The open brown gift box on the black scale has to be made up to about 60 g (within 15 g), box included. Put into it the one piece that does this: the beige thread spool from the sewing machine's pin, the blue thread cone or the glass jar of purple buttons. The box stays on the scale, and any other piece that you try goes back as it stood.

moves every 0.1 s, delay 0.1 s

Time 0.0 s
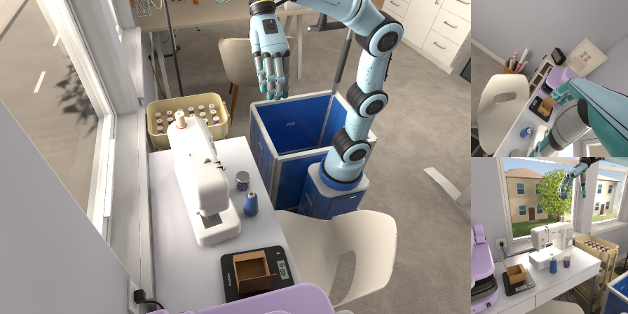C547 R524611424500600500524500403114t518487647i525624648m505625649r485625645l467623622e608602471

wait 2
Ri501500500r500488501l500497501
Ri502500500m502500500r500451492l502474508
Ri503500500r502430465l507437495
Rm502500500r503440437l509428462
Rr503471444l505454445
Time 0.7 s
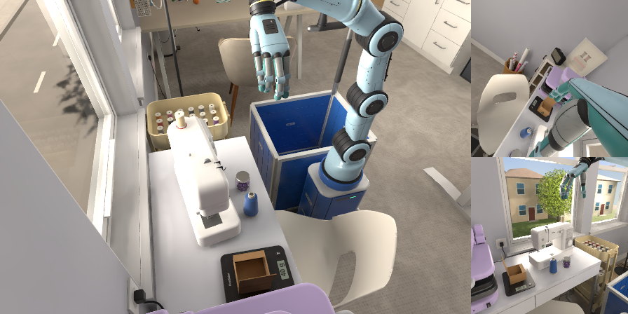C547 R524611424500600500524500403114t518487647i527624649m506625649r486563624l471576627e608602471

Rm501500500l502486455
Rl500502483
Ri500499500r500500497l501500493
R494502502500501500500t500503501i500494501m500496500
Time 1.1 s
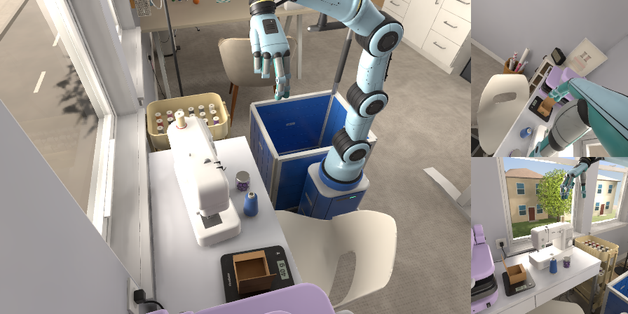C547 R524611424500600500524500403114t518487647i528624648m508625649r488547580l474547574e608602471

R484505504500503499500t500507501i500491501m500493500
R471509507500507498500t500510501i500489500m500490500
R460513510499510497500t500511500i500489500m500489500
R449517512499514496500t500511500i500490500m500489500
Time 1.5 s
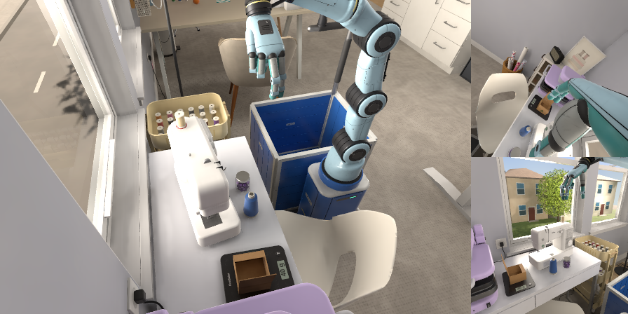C547 R519613425501600500519500402101t518496648i528612649m507616649r488547578l475546571e603603470

R440520515499518496500t500511500i500490500m500489500
R434522516499521495500t500511500i500491500m500489500
R433522517499523495500t500504500i500496500m500495500
R433522517499524495500t500503500i500497500m500495500
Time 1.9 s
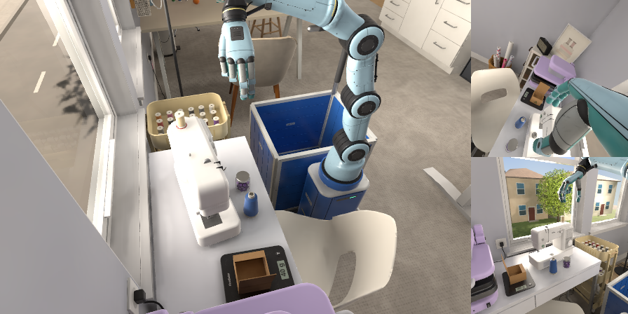C547 R500619430506600498499498400074t518509648i528600649m507602649r488547578l475546571e590606471

R433522517499525495500t500503500m500497500
R433522517499525495500t500505500i500497500
R433523517499525495500t501518499i500491500m500491499r500501497l500501498
R435524517499524495500t500501500i501500500m500499500r500501500l500501500
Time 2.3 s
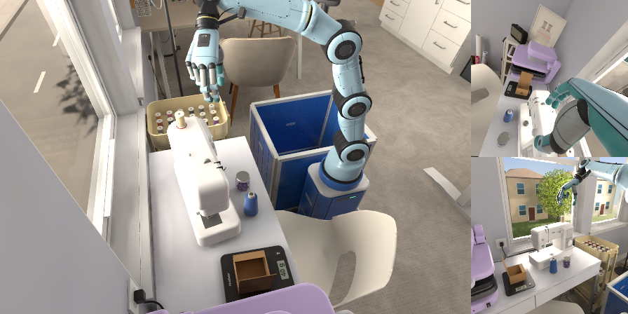C547 R478626435512599494472498404067t518513648i528598649m507599649r488547578l475546571e575610472

R438525516499522495500i500502500m500501500r500500501
R444524514500519496500t499492500l501500501
R450522513500515497500
R458519511500512498500
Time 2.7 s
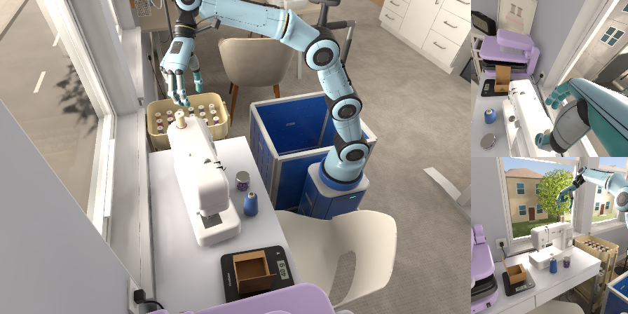C547 R459634440516598490450499413066t518514648i528598649m507598649r488548579l475547571e561617474

R466517509500509499500
R477513506500506499500
R487507503
R494503501
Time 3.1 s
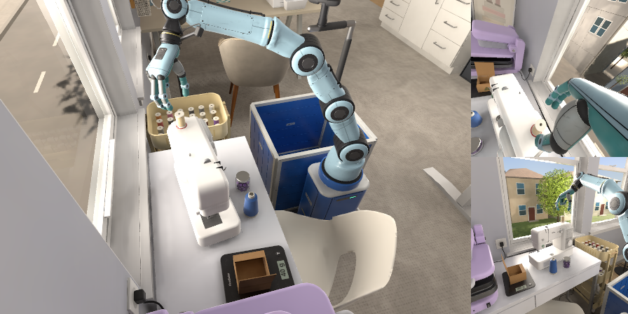C547 R448639442517598488442500419067t518513648i528598649m507598649r488548579l475547571e554621474

hold
R500500500
hold
R501501500t500504500i500498500m500498500
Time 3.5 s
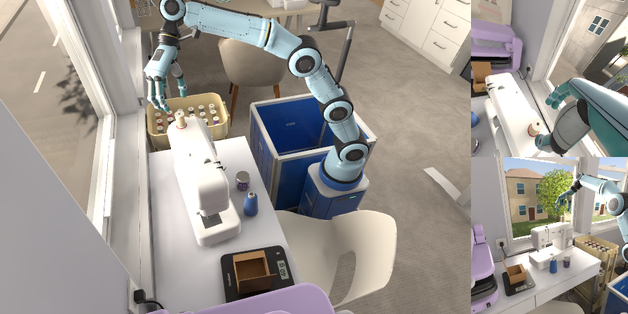C547 R447640443517598488441501419067t518513648i528598649m507598649r488548579l475547571e554621474

R502507499t500506500i500495500m500495500
R504515497t500506500
R506522496500501501500t500505500i500495500m500495500
R506526495t500504500i500495500m500495500
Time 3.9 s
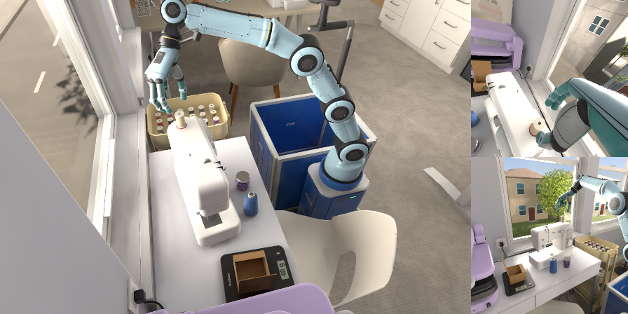C547 R448644442517598488441500419056t518519648i528593649m507593649r488548579l475547571e557620474

R505525496t500503500i500495500m500495500
R503523497t500503500i500495500m500495500
R502519499t500504500i500494500m500495500
R501514500t500504500i500494500m500495500
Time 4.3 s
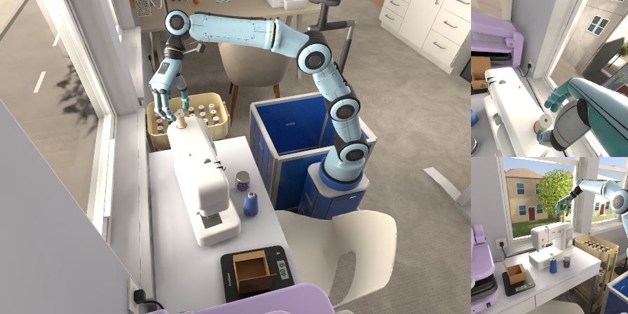C547 R449651441516598488441500419046t518523648i528586649m507587649r488548579l475547571e561618474

R501509500t500504500i500494500m500495500
Rt500504500i500494500m500495500
Rt500504500i500494500m500495500
Rt500504500i500494500m500495500
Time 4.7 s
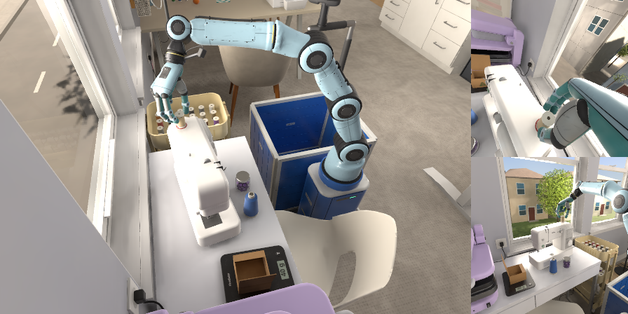C547 R450654441516598488441500419034t518528648i528579649m507580649r488548579l475547571e562617474

Rt500504500i500494500m500495500
Rt500505500i500494500m500495500
Rt500505500i500494500m500495500
Rt499500500i500499500m500495500
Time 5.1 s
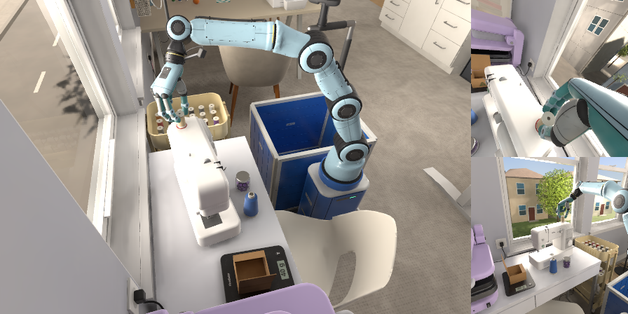C547 R450654441516598488441500419024t518532648i528573650m507575649r488548579l475547571e562617474

Rt500502500i500497499m500499500
Rt500507498i499496498m500499499r500500499l500500499
Rt501512497i499494498m500498498r500500496l500500497
Rt501513497m500496498
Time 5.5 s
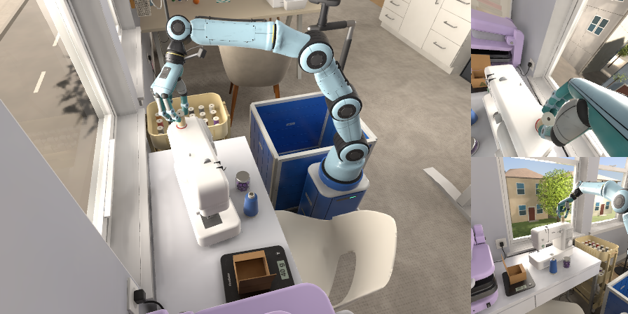C547 R450654441516598488441500419022t518533648i528572649m507574649r488548577l475547570e562617474

Ri499494498m500495498r500500496l501500497
Rr500500497l501501497
R500496500r500500497
R500489500r500501497l500501497
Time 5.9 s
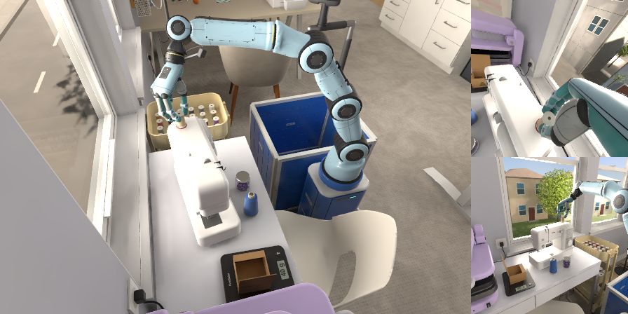C547 R450653441516598488441500419021t518534648i528571649m507574649r488548573l475548566e562617474

R500481500r500501497l500500497
R500472500
R500466500r500501497l500501497
R500462500
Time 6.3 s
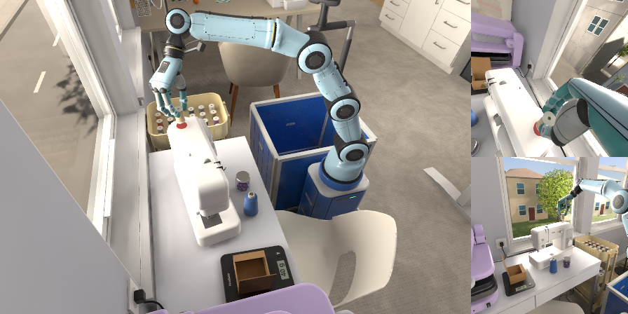C547 R450646441516598488441500419021t518533648i528571649m507574649r488548570l475548563e560618474

R505464492499502500500
R512469480499504500500r499501498l500501499
R521478464500508500500
R528488452500511500500
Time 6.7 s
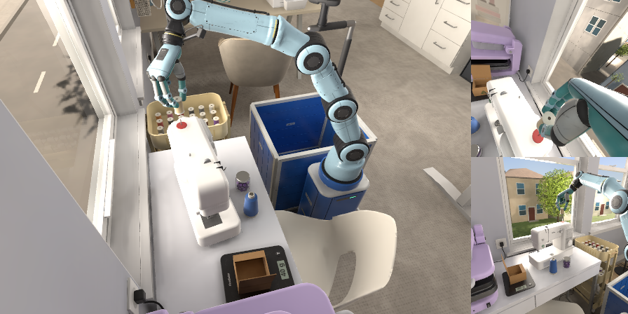C547 R453635436516598487438500422021t518533648i528571649m507574649r488550567l474550561e562617472

R533498443500514500500r500502499
R535503440500515500500
R536506439500517500500
R536506439500517501500
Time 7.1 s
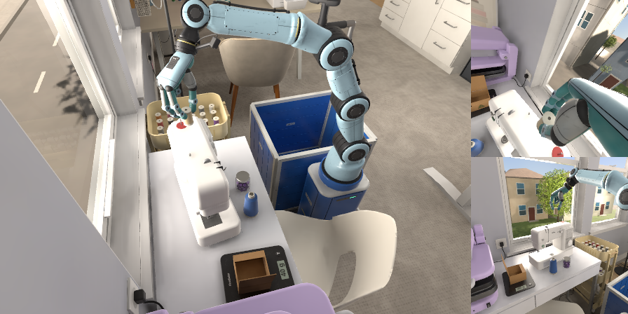C547 R463635417514598485426500433021t518533648i528571649m507574649r488551566l474550561e578610466

R536506439500518501500
R536506438500519501500
R536506438499520501500
R536506438499520501500
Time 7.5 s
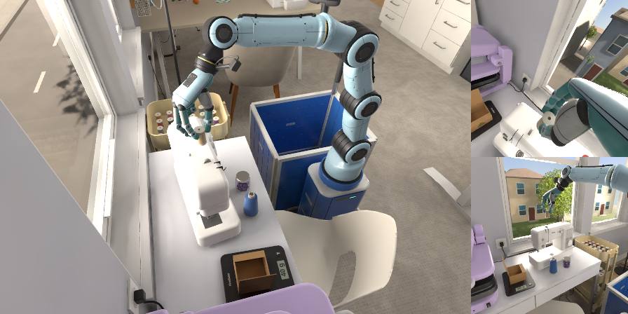C547 R474638397510598483413500450021t518533648i528571649m507574649r488551566l474550561e592606462

R536506438499521501500
R536506438500521500500
R536509438500521500500
R535512439499521500500
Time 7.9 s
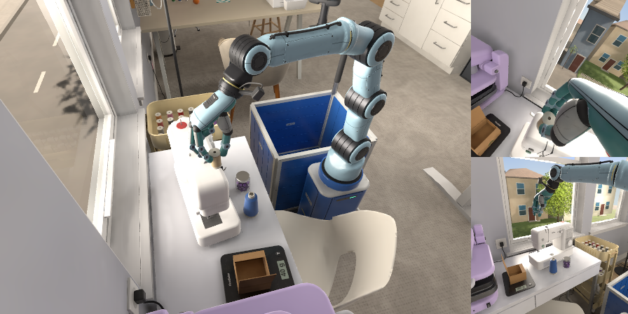C547 R486640376506598481404500472021t518533648i528571649m507574649r488551566l474550561e600605459

R535518440499520501500
R533525443499520501500
R531534446499520500500
R529541450499519500500
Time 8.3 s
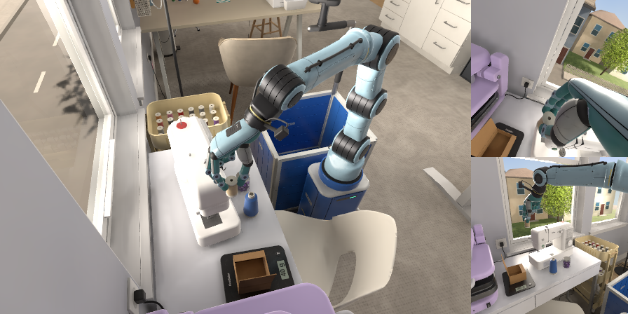C547 R497647358500598479400499494021t518533648i528571649m507574649r488551566l474550561e602606453

R526549455500519500500
R523555461500518500500
R519559467500517500500
R516563473500516500500
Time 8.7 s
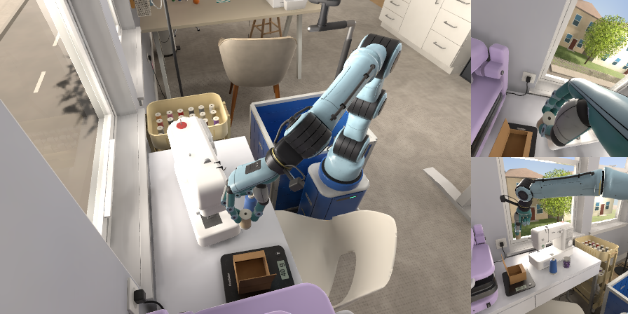C547 R504664344496598480401499515021t518533648i528571649m507574649r488551566l474550561e600609444

R513563478500514499500
R510562483500512499500
R508556487499509500500
R506551491
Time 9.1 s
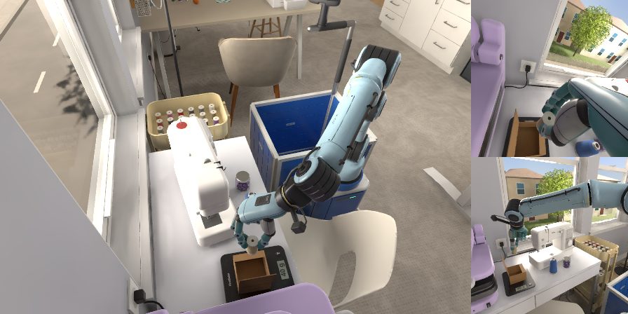C547 R508684338494598480404500529021t518533648i528571649m507574649r488551566l474550561e598612436

R504543493
R503536496500501500500
R501526498
R501514499
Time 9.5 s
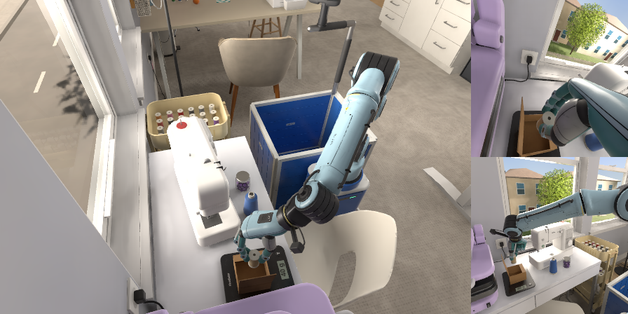C547 R509697336493598480405499531021t518533648i528571649m507574649r488551566l474550561e597615432

hold
hold
hold
R500509498
R501518495
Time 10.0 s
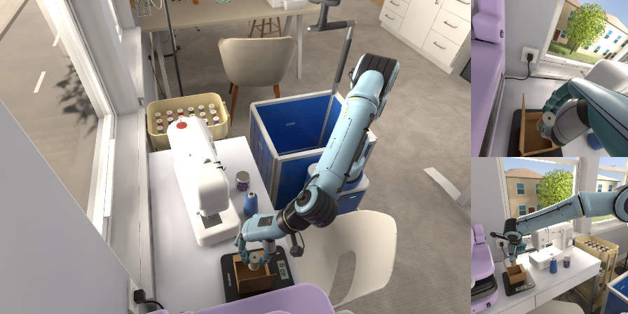C547 R509699336493598480405499531021t518533648i528571649m507574649r488551566l474550561e597615432

R501530493
R502536493
R501540495
R501540497500500499500t500511498i499495499m500494498
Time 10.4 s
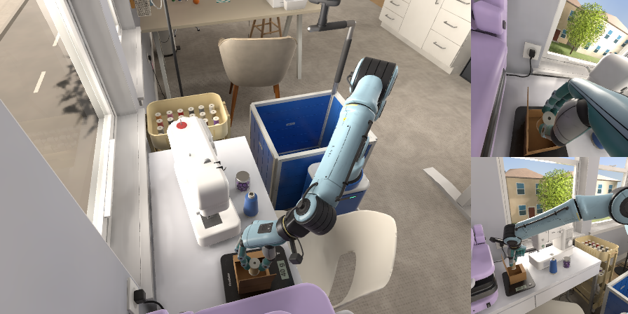C547 R509708334493598480405499531021t518533648i528571649m507574649r488551566l474550561e595618428

R500535499e493505488
R500530500
R500523500
R500517500
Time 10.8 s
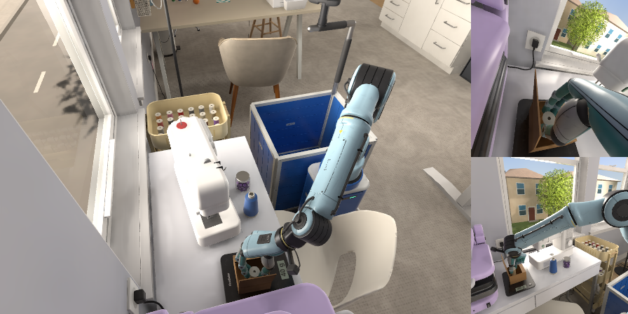C547 R509719333494598480405500531021t518534648i528571649m508574649r488551566l474550561e593619424

hold
R501505500
hold
hold
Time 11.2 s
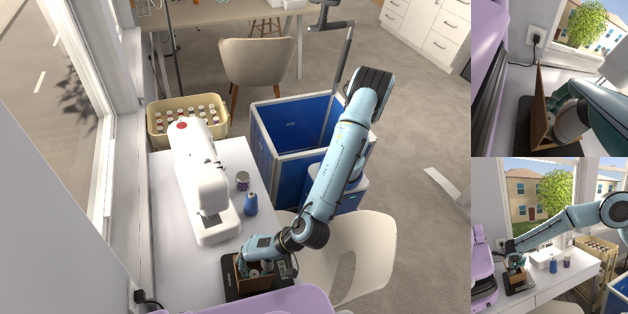C547 R509722333494598480405500531021t518534648i528571649m508574649r488551566l474550561e592620424

R500501500
hold
Rt500506499i500498500m500497499
Rt500501500i500500501m500499500
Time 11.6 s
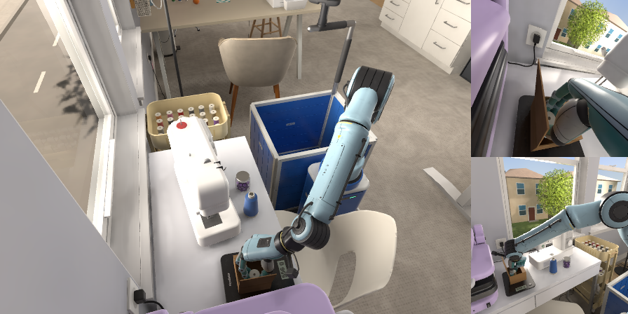C547 R509722333494598480405500531021t518534648i528571650m508574649r488551566l474550561e592620424

Rt500499500i500501500m500501500
hold
Rt500499500i500501499m500501500
Rt500499500i500502500m500502500
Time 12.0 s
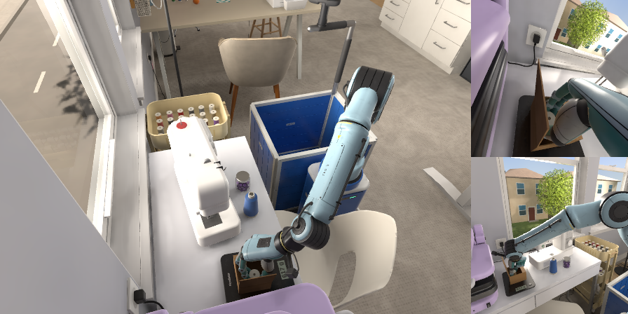C547 R509723333494598480405500531024t518532648i528572650m508575649r488551566l474550561e592620424

Rt500495500i500506500m500506500r500500501
Ri500508500r500499502l500500503
Rt500498500r500497507l501498506
Rt500502500m500501500r500498505l501496505
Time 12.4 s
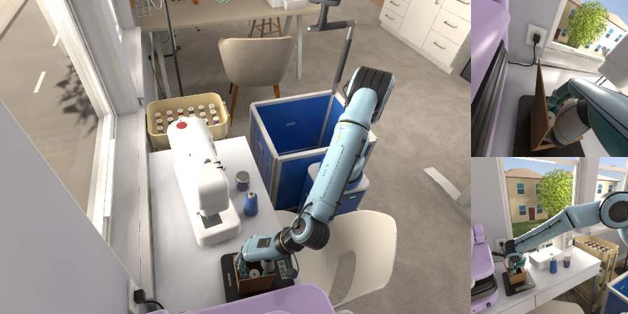C547 R509723333494598480405500531034t518527649i528579650m508581649r488550568l474550562e592620424

R500499500r500497505l501498506
R501497500r500498504l500500503
R501491500l500500503
R501483500r500500503l500500502
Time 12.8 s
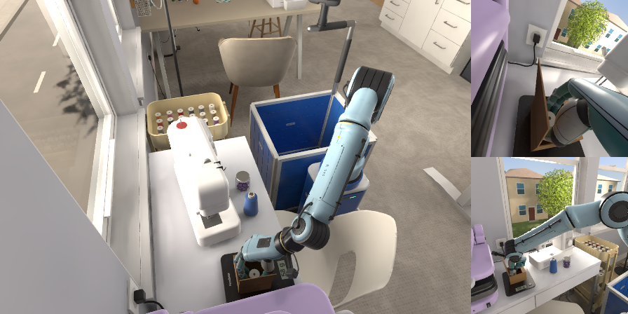C547 R510722333494598480405500531033t518530649i529581650m508581649r488547575l474547569e593620424

R501474500
R501465500r500501502l501500501
R504456502
R509449504r500501502
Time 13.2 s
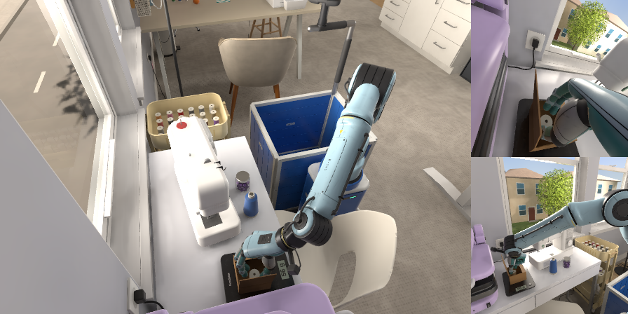C547 R510714333494598480405500531033t518530649i529581650m508581649r488547577l474547570e595617427

R517447508
R523450511
R528455514
R528463515
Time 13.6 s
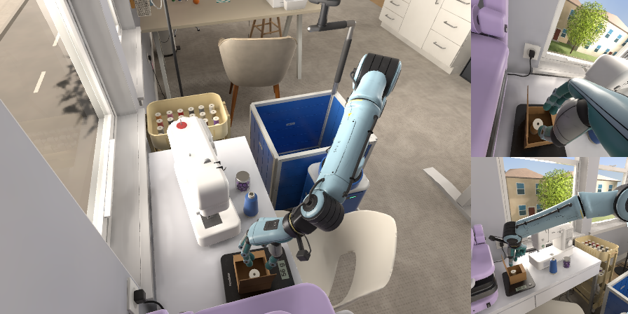C547 R515697336493598480405500531033t518530649i529581650m508581649r488548579l475547571e600612435

R527469514
R525474512
R519481509
R511488506
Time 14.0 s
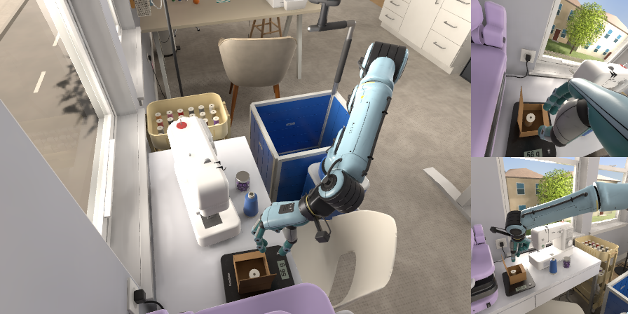C547 R524687340493598480405500531033t518530649i529581650m508581649r488548579l475547571e606609442

hold
hold
hold
hold
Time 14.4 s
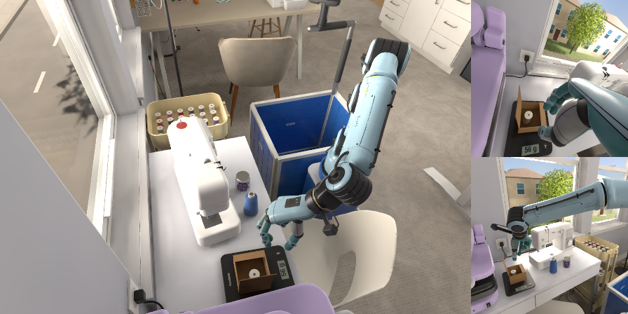C547 R526685341494598480405500531033t518530649i529581650m508581649r488548579l475547571e606609443

hold
hold
hold
hold
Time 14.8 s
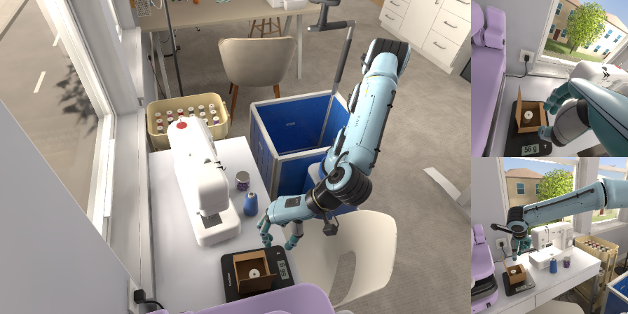C547 R526685341494598480405500531033t518530649i529581650m508581649r488548579l475547571e606609443

hold
hold
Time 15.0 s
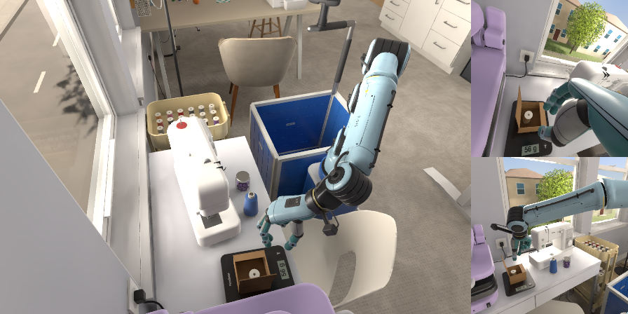C547 R526685341494598480405500531033t518530649i529581650m508581649r488548579l475547571e606609443

hold
hold
hold
hold
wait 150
done
